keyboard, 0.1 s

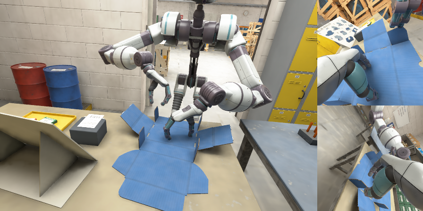R 17 387 843, -11 89 -44, 96 -1 -27, 44, tips 22 25 153, 29 89 155, 6 90 154. L 126 476 670, -1 100 -1, 98 1 17, 87, tips 19 0 152, 30 -108 154, 6 -108 154. Base. Camera 498, 3 44 90, 100 -6 0

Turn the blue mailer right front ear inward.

R> d1 f5 w1 x7 thumb 0 1 0 index 0 -1 0 middle 0 -2 0 L> x3
